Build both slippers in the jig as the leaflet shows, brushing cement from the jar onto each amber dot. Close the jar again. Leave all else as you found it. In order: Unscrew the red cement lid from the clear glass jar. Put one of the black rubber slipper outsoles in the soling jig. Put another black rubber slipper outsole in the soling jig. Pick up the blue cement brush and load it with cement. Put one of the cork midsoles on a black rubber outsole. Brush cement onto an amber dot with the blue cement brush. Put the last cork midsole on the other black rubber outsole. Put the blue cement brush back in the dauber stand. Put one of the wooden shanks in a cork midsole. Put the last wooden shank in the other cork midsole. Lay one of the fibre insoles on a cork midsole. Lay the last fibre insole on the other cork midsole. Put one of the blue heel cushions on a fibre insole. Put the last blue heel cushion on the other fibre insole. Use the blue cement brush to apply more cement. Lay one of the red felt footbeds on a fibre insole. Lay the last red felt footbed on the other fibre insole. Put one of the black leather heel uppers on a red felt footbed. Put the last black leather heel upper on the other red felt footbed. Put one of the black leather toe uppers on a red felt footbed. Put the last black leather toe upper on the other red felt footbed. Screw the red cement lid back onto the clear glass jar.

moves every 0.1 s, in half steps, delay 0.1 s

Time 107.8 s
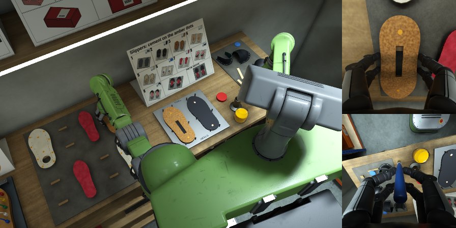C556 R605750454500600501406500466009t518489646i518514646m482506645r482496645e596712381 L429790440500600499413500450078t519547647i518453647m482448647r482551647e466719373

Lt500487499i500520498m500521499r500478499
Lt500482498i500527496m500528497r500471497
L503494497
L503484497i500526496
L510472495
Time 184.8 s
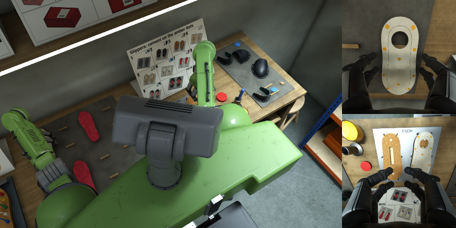C556 R531750444500600500414500450024t518480647i518520646m482520647r482480647e533715371 L355789397500600500414501450096t519556646i518444647m482444646r482557647e406722339

L501508498
L503502497
hold
hold
Lt500497500i500502499m500504500r500498499
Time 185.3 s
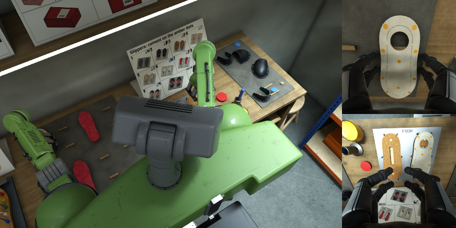C556 R531750444500600500414500450024t518480647i518520646m482520647r482480647e533715371 L355790397500600500414500450096t519556646i518444647m482444646r482557647e406722339

Lt500495500i500504499m500506500r500496499
Li500505500m500506500r500496500
L501498498i500506500m500506500r500494500
Li500506500m500506500r500494500
Lt500499500i500506500m500506500
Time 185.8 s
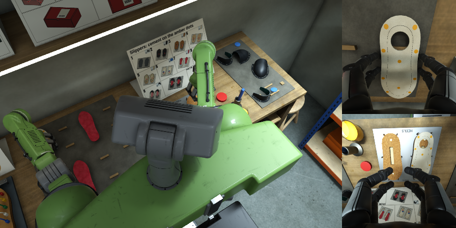C556 R531750444500600500414500450024t518480647i518520646m482520647r482480647e533715371 L356791397500600500414500450084t519551646i518450646m482450646r482551646e406722339

Lt500498500i500506500m500501500r500500501
Lt500496500i500506500
Lt500496500i500505500
Lt500496500i500501500r500500499
Lt500497500i500506500m500508500r500494500
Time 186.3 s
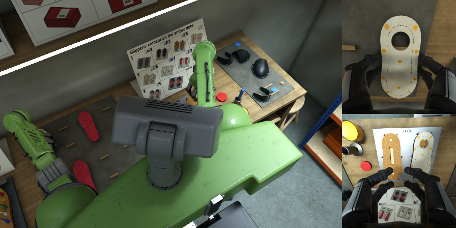C556 R531750444500600500414500450024t518480647i518520646m482520647r482480647e533715371 L356790397500600500413500450077t519548646i518455646m482451646r482553647e406722339

Lt500490500i500517499m500518500r500483500
Lt500484499i500527496m500528497r500473498
Lt500482499i500528496m500528497r500471498
hold
L501490498m500526497
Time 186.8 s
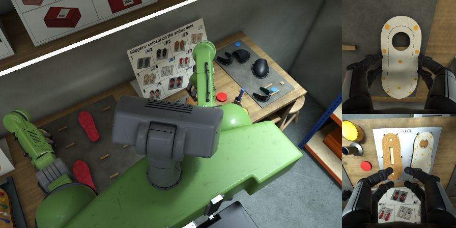C556 R531750444500600500414500450024t518480647i518520646m482520647r482480647e533715371 L356790397500600500414500450073t519548647i518458647m482454646r482551647e406722339

L501478498t500482498i500526495
L513466500500502500500
L529462504500506500500
L559464511500512500500
L585470518500518500500
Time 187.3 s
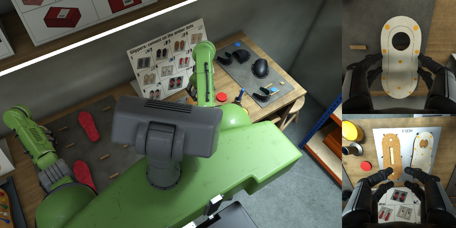C556 R531750444500600500414500450024t518480647i518520646m482520647r482480647e533715371 L361783399500600501411500454073t519547647i518458647m482454646r482551647e410723338

L602478522500522500500
L604484523500522500500
L605488522498522499500
L605492522498522499500
L604494523498522499500
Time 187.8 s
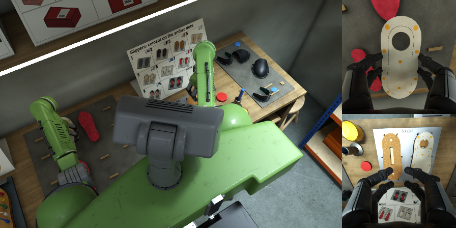C556 R531750444500600500414500450024t518480647i518520646m482520647r482480647e533715371 L388779405499600500404500472073t519547647i518458647m482454646r482551647e424727337

L604494523498522499500
L604494523500522500500
L602494522501522498500
L602496522501520498500
L601498521500520497500
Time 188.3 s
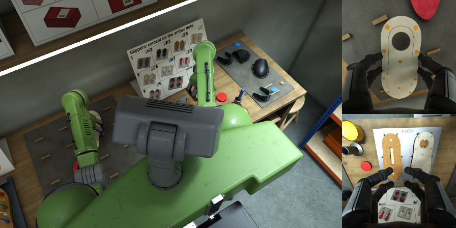C556 R531750444500600500414500450024t518480647i518520646m482520647r482480647e533715371 L413778412499600500401499490073t519547647i518458647m482454646r482551647e434729338

L596498520498520499500
L587498519500520500500
L569498515501514498500
L549498508501510498500
L524498502
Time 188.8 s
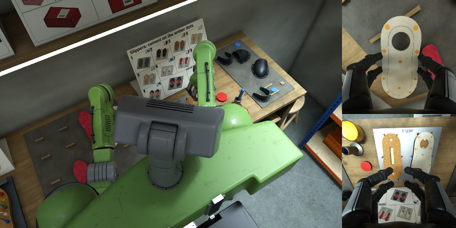C556 R531750444500600500414500450024t518480647i518520646m482520647r482480647e533715371 L435778417499600500400499505073t519547647i518458647m482454646r482551647e443728341

hold
hold
hold
hold
hold
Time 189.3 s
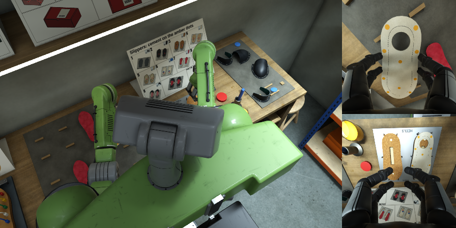C556 R531750444500600500414500450024t518480647i518520646m482520647r482480647e533715371 L437778417500600500400500507073t519547647i518458647m482454646r482551647e444728341

hold
L498498496
hold
hold
hold
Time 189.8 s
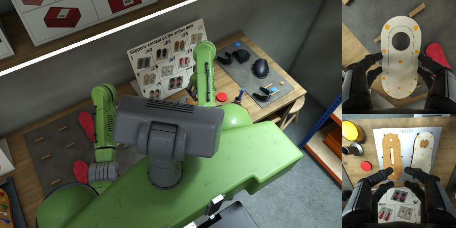C556 R531750444500600500414500450024t518480647i518520646m482520647r482480647e533715371 L437778417500600500400500507073t519547647i518458647m482454646r482551647e444728341

B500499501
B498495502
B496490505
L503498497 B494484507
B493479510
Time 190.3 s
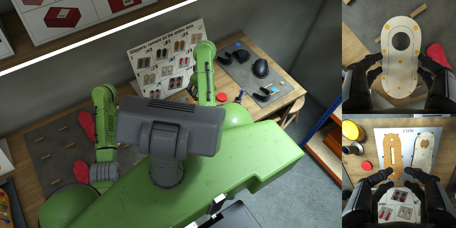C556 R532750444500600500414500449024t518480647i518520646m482520647r482480647e534715372 L438778417500600500400500506073t519547647i518458647m482454646r482551647e446728341

B491474513
B489470515
B487465517
B486460520
B485455522
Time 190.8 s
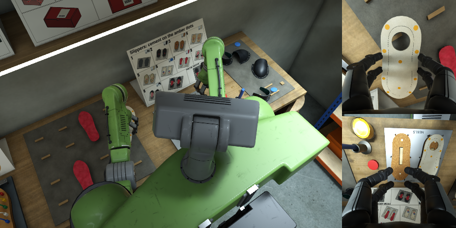C556 R542750450500600500417500444024t518480647i518520646m482520647r482480647e549715378 L450778417500600500400500500073t519547647i518458647m482454646r482551647e462728341

B484452524
B483449525
B481445527
B480441528
B479439530
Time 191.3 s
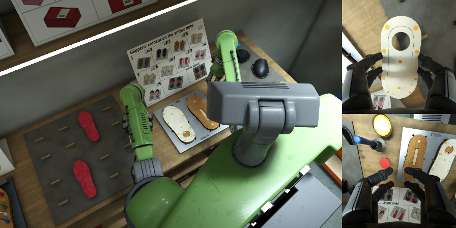C556 R556750460500600500423500436024t518480647i518520646m482520647r482480647e570715389 L467778418500600500400500490073t519547647i518458647m482454646r482551647e487728344

B479437531
B478436532
B478434532
B478433533
B478433533
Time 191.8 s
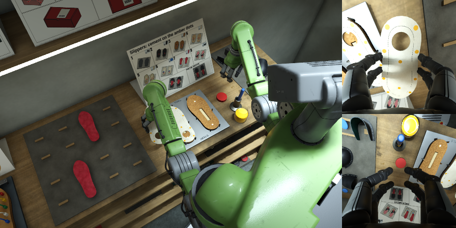C556 R572750474500600500431500427024t518480647i518520646m482520647r482480647e594715405 L489778422500600500402500479073t519547647i518458647m482454646r482551647e517728351

B478433533
B478434532
B478435532
B478436531
B479438531
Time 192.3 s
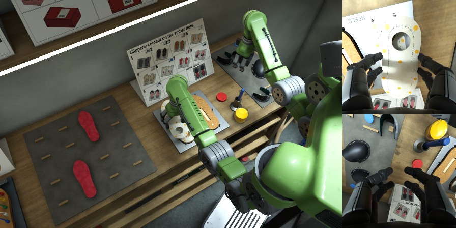C556 R587750489500600500440500420024t518480647i518520646m482520647r482480647e616715423 L510778428500600500406500467073t519547647i518458647m482454646r482551647e546728361

B480440530
B481443528
B481445526
B482449525
B484453524
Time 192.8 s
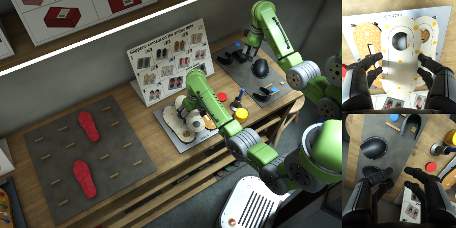C556 R597750504500600500449500414024t518480647i518520646m482520647r482480647e634715442 L528778436500600500409500458073t519547647i518458647m482454646r482551647e570728372

B485457521
B486460519
B488466517
B490470515
B491476512
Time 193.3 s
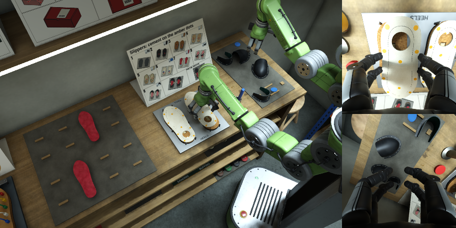C556 R604750515500600500455500411024t518480647i518520646m482520647r482480647e644715455 L539778441500600500413499452073t519547647i518458647m482454646r482551647e586728381

B493481510
B495486507
B497491504
hold
hold
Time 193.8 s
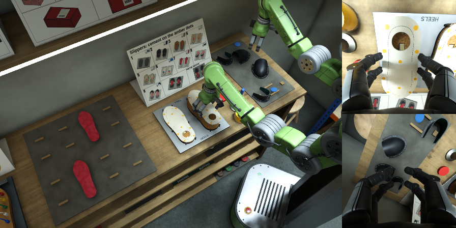C556 R606750518500600500457500410024t518480647i518520646m482520647r482480647e647715459 L542778444500600500414499450073t519547647i518458647m482454646r482551647e591728384

hold
hold
hold
hold
L497510497
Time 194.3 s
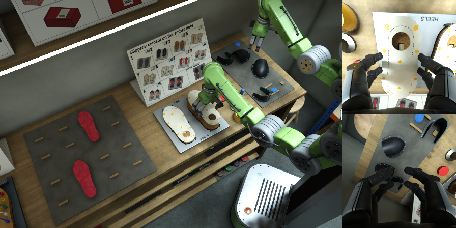C556 R605750518500600500457500410024t518480647i518520646m482520647r482480647e647715459 L542778443500600500414500450073t519547647i518458647m482454646r482551647e591728384

L490520497
L493522496
L497516497
hold
L503502497
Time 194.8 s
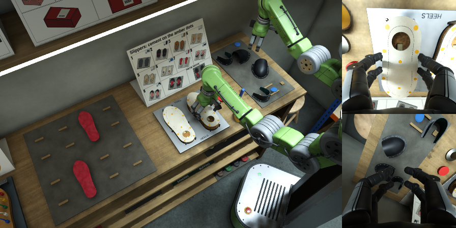C556 R605750518500600500457500410024t518480647i518520646m482520647r482480647e647715459 L541783443500600500414500450073t519547647i518458647m482454646r482551647e590730384

hold
hold
hold
hold
L501502498501500498500
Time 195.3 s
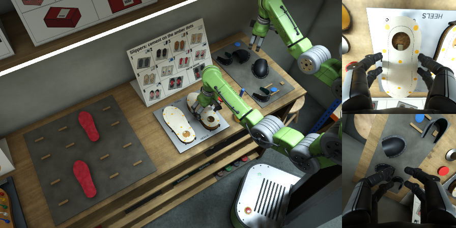C556 R605750518500600500457500410024t518480647i518520646m482520647r482480647e647715459 L541783443500600500414500450073t519547647i518458647m482454646r482551647e590730384

L504506498501498498500
L503510497
L503510497
L501508496
L501504496
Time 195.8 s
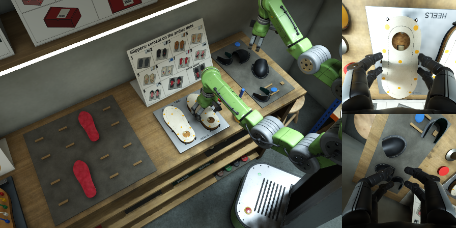C556 R605750518500600500457500410024t518480647i518520646m482520647r482480647e647715459 L541785443500600500414500449073t519547647i518458647m482454646r482551647e590731384

L501504498
L501504498
L501504498
L501504496
L501504496
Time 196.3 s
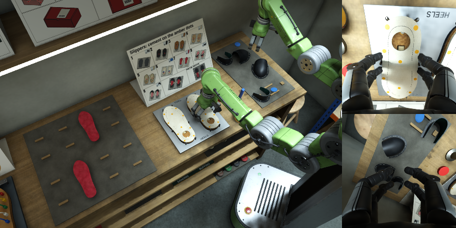C556 R605750518500600500457500410024t518480647i518520646m482520647r482480647e647715459 L541787443500600500414500449073t519547647i518458647m482454646r482551647e590731384

L501504496
L501506498
L501508498
L500498497
hold
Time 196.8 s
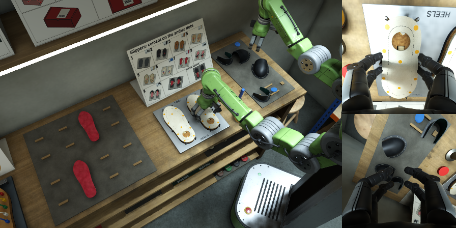C556 R606750518500600500457500410024t518480647i518520646m482520647r482480647e647715459 L541787443500600500414500449073t519547646i518458646m482454646r482551647e590731384

hold
hold
hold
hold
Rt500499500i500502500m500502500r500499500 Lt500485499i500522496m500522497r500475499
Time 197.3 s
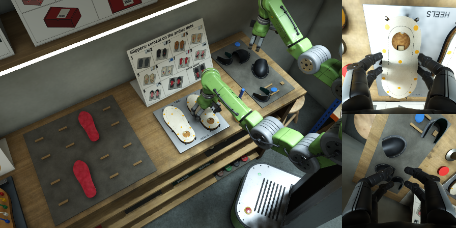C556 R605750518500600500457500410024t518480647i518520646m482520647r482480647e647715459 L541787443500600500414500449073t519547646i518458646m482454646r482551647e590731384

Rt500493500i500508500m500507500r500493500 Lt500494500i500509499m500509500r500489501
Rt500490500i500510500m500510500r500490500 L503500497t500501500i500500501m500499500r500501500
Li500499500r500501500
Rr500495500 Lt500502500i500499500m500499500r500502500
Lt500502500i500498500m500498500r500502500
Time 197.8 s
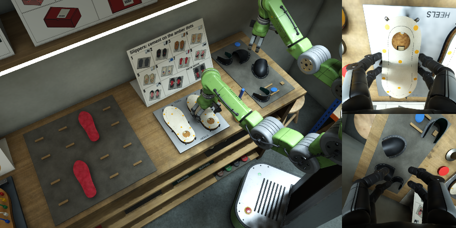C556 R605750518500600500457500410043t518470647i518529646m482529647r482471647e647715459 L541787443500600500414500449078t519549646i518456647m482452646r482553647e590732384

Lt500504500i500495500m500495500r500504500
Lt500507500i500488500m500492500r500507500
L500498497t500505500i500490500r500505500
Lm500496500r500502500
Lr500498500
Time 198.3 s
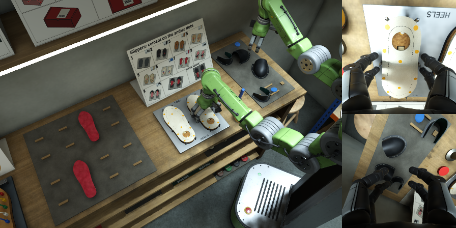C556 R605750518500600500457500410044t518470647i518530646m482530647r482470647e647715459 L541787443500600500414500449095t519556647i518445647m482444646r482559647e590732384

Lr500497500
Lr500497500
R502500504500510500500 L501490498
R501504514500526500500 L501480498
R498508527500544500500 L501468496
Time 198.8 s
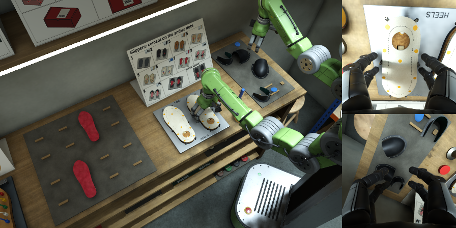C556 R605750519500600500452500412044t518470647i518530646m482530647r482470647e647715460 L541786443500600500414500449095t519556647i518445647m482444646r482556647e590731384

R497510537500558500500 L501458493
R498512543502564501500 L495452466500496500500
R498512543502566501500 L486450433500490500500
R499512541503568500500 L482454408498484499500
R499510541503568500500 L479458395498482499500
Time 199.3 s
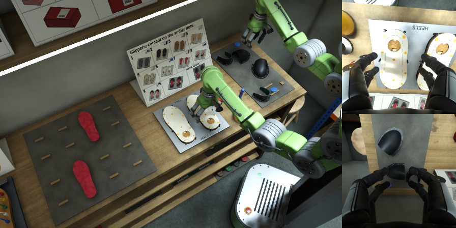C556 R604754530500600499414500449044t518470647i518530646m482530647r482470647e644713467 L539774434500600501417500445095t519556647i518445647m482444646r482556647e591730380

R499512541502568501500 L478464391498484499500
R498514543502566501500e487500536 L478468391498484499500
R498516543503566500500 L478470391498482499500
R498516543503568500500 L479470390498482499500
R498516543502568501500 L479472387496482499500
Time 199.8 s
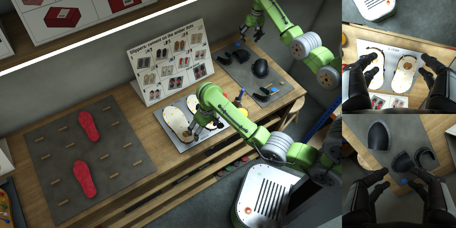C556 R604758542501600499400501508044t518470647i518530646m482530647r482470647e641711476 L534765407500600502426501433095t519556647i518445647m482444646r482556647e594728366

R498516543502566501500 L477474388496482499500
R498518543503566500500 L477474388498482499500
R498518543503568500500 L477474388498482499500
R498520543504568501500 L477476385498482499500
R498522543504568501500 L479476387498482499500
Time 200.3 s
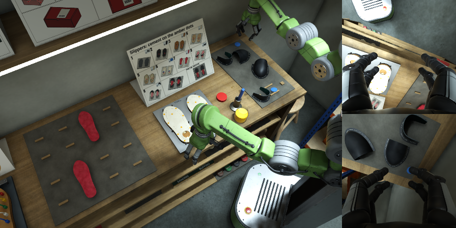C556 R602764555501600499428501569044t518470647i518530646m482530647r482470647e638706487 L527758375500600501439501421095t519556647i518445647m482444646r482556647e596722353

R498526543502566501500e489504538 L479476387497482500500e496466470
R498530543502566501500e489504541 L477476385497482500500e489470472
R500536534503554500500 L479478395498482499500e482480474
R499540523504538501500 L480480404497484500500
R499534510504520501500 L485484419497488500500
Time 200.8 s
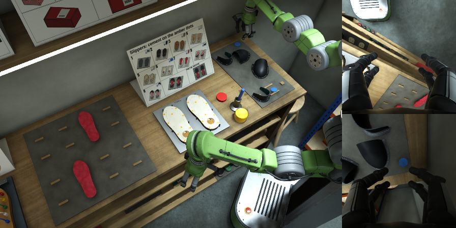C556 R602773565501600499471501596044t518470647i518530646m482530647r482470647e635705496 L521752348500600501452501412095t519556647i518445647m482444646r482556647e594716345

R500520503 L490488438499490502500
R501510498502500501500 L494492464500494500500
R501504498
R501502498
L503500500
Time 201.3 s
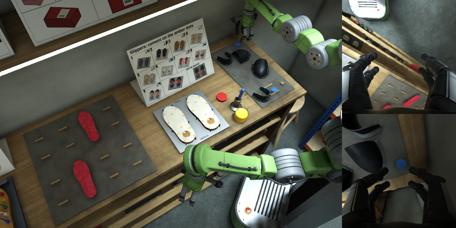C556 R602776566500600500474500596044t518470647i518530646m482530647r482470647e635707496 L520750340500600501456501410095t519556647i518445647m482444646r482556647e592714343

hold
hold
hold
hold
hold
